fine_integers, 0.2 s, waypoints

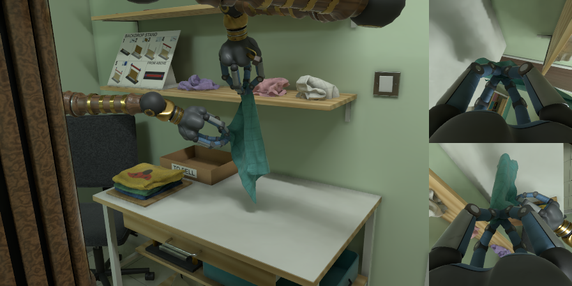R 638 -74 449, 36 13 -92, -25 97 4, 4, tips 0 -13 174, 10 -2 172, -1 11 172, -11 1 173. L 650 17 273, 68 -53 -50, 71 33 63, 2, tips 0 11 176, 10 2 175, -1 -10 175, -11 -1 175. Base. Camera -357 -725 617, 76 59 -28, 61 -79 -4
63799,-7366,44926,-3393,27319,1180,409,0,-1282,17387,961,-239,17233,-113,1087,17229,-1061,65,17261,64999,1728,27257,14035,15597,916,166,0,1132,17573,1035,202,17453,-52,-994,17468,-1068,-62,17477,0,0,0

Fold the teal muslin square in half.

63421,-7853,44244,-5151,27131,1078,0,0,-9,16529,-927,35,15908,-18,-896,15835,1041,-44,15836,64626,2391,27625,14745,15546,583,0,0,-583,16369,-1462,-26,15655,11,1466,15685,1488,16,15611,2,0,1
